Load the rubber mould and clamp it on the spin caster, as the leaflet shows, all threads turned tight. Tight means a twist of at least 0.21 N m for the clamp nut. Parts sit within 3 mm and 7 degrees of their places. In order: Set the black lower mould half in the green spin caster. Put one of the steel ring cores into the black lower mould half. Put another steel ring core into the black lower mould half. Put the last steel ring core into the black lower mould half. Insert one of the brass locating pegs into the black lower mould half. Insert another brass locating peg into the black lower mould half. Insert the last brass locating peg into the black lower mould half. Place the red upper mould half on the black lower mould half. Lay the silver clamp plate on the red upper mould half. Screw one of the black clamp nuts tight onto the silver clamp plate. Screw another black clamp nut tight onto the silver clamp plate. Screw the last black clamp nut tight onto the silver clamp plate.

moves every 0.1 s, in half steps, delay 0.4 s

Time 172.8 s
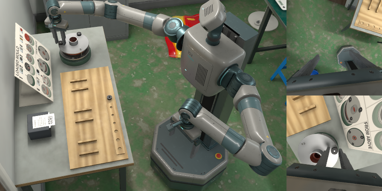C552 R386876638500600500400500506039e466825660 L556835439500600500439500580128e628793402

R502498499501350502500
R503498500501350502500
R504496499500350500500
R504496499500350500500
R503496500500350500500
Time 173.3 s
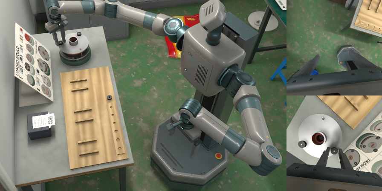C552 R385876638500600500453500412039e466824661 L556835439500600500439500580128e628793402

R503498500498350501500
R503498500500350500500
R503496500500350500500
R503496500500350500500
R503496500500350500500
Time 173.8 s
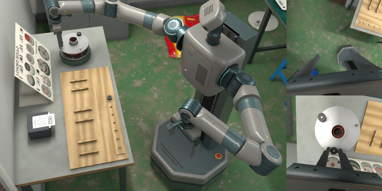C552 R386876638500600500543500410039e466823661 L556835439500600500439500580128e628793402

R502498499500350500500
R502498499500350500500
R503498498500350500500
R504498499500350500500
R504496499500350500500
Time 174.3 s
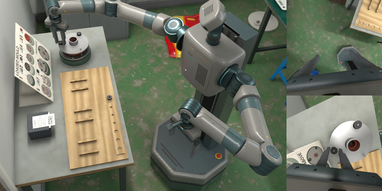C552 R385876638500600500600500501039e467822662 L556835439500600500439500580128e628793402

R503496500500350500500
R503498500500350500500
R503498500500358500500
R503498500500396500500
hold
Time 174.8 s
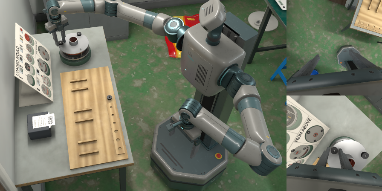C552 R386876638500600500559500581039e467822662 L556835439500600500439500580128e628793402

hold
R503496498500494500461
hold
hold
hold
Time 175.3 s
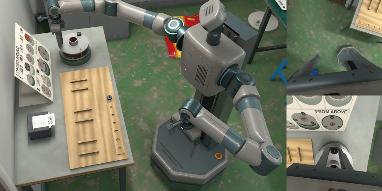C552 R385876638500600500488500599039e467821662 L556835439500600500439500580128e628793402

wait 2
R503496498500546500500
R503496498500592500500
R503498498500630500500
R503498498500644500500
R503498498500648500500
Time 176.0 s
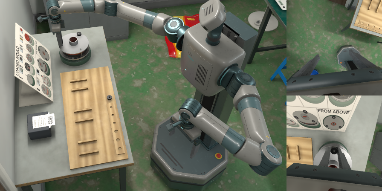C552 R385876639500600500491500600029e467821662 L555835439500600500439500580128e628793402

R504496499500650500500
R504496499500650500500
R504496499500650500500
R504496499500650500500
R504496499500650500500
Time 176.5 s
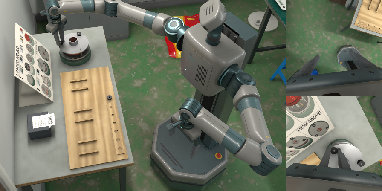C552 R385876638500600500575500566029e467822662 L556835439500600500439500580128e628793402

R504496499500650500500
R504498499500650500500
R504498499500650500500
R504498499500650500500
R504498499500650500500
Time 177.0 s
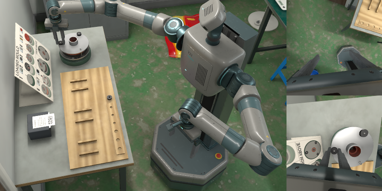C552 R385877638500600500595500469029e467823662 L555835439500600500439500580128e628793402

R504498499500652500500
R504496499500652500500
R504496499500650500500
R504496499500650500500
R504496499500650500500
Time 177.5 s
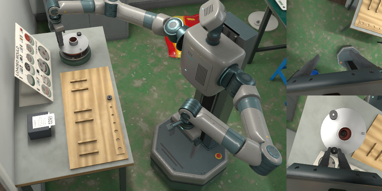C552 R385877638500600500532500405029e466824661 L556835439500600500439500580128e628793402

R504496499498650501500e499500498
R503496498498650501500
R503496498500650500500
R503496498500650500500
R503496498500650500500
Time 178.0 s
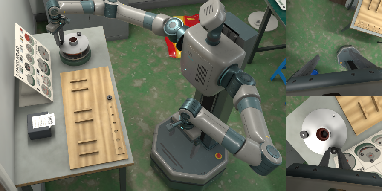C552 R385877639500600500435500424029e466825661 L555835439500600500439500580128e628793402

R503498498500650500500
R503498498500650500500
R503498498500644500511
R503496498500606500500
hold
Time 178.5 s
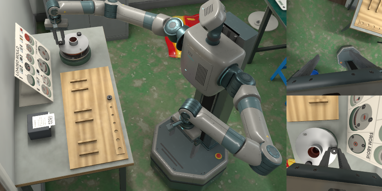C552 R385877639500600500404500527029e466825660 L556835439500600500439500580128e628793402

R504496502
R504498502500500500500
R504498502500456500500
R503496500500410500500
R503496500501374502500
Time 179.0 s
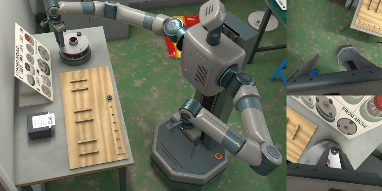C552 R385877638500600500441500581040e466826660 L556835439500600500439500580128e628793402

R503496500500358503500
R503496500498352501500
R504496499500350500500
R503498498500350500500
R503498498500350500500
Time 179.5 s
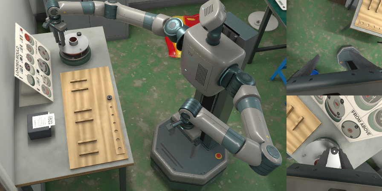C552 R385877638500600500411500545040e466826661 L556835439500600500439500580128e628793402

R502498499500350500500
R503496500500350500500
R503496500498350501500
R503496500498350501500
R503496500498350501500
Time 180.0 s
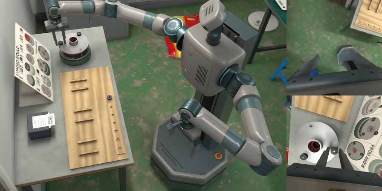C552 R385877638500600500421500439040e466824661 L556835439500600500439500580128e628793402

R503496500501350502500
R503496500501350502500
R503496500500350500500
R504498499500350500500
R504498499500350500500
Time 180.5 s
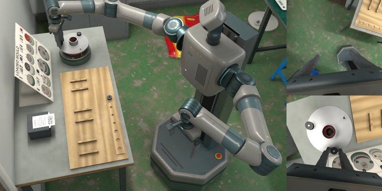C552 R385877638500600500502500400040e466823661 L556835439500600500439500580128e628793402

R504498499500350500500
R503496500500350500500
R502496499500350500500
R502496499500350500500
R503496500500350500500
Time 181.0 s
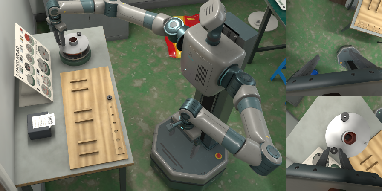C552 R386877638500600500587500451040e467822662 L556835439500600500439500580128e628793402

R503498500500350500500
R503498500500350500500
R504498499500350500500
R503496498500350500500
R503496498500358500500
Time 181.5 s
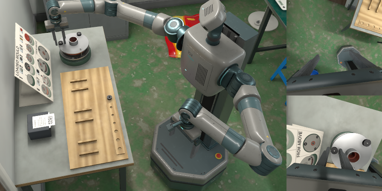C552 R385877638500600500587500550040e467822662 L556835439500600500439500580128e628793402

R502496499500396500500
R503498500500440500500
hold
R503496500500492500461
hold
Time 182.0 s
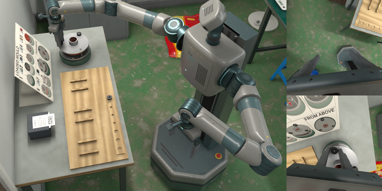C552 R385877638500600500504500600040e467821662 L556835439500600500439500580128e628793402

R503496498
hold
hold
hold
R504496499500546500500
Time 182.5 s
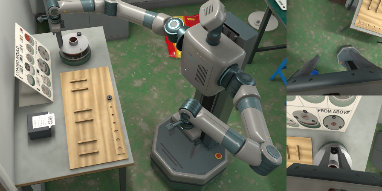C552 R385877639500600500486500599028e467821662 L555835439500600500439500580128e628793402

R504496499500594500500
R504496499500630500500
R504496499500644500500
R504496499500648500500
R503496498500650500500
R503496498500650500500
R503496498500650500500
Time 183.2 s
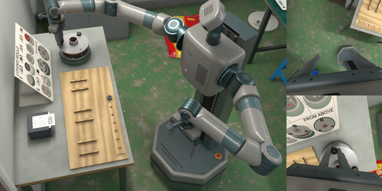C552 R385877639500600500552500586028e467821662 L555835439500600500439500580128e628793402

R503496498500650500500
R504496499500650500500
R504496499500650500500
R504496499500652500500
R504496499500652500500
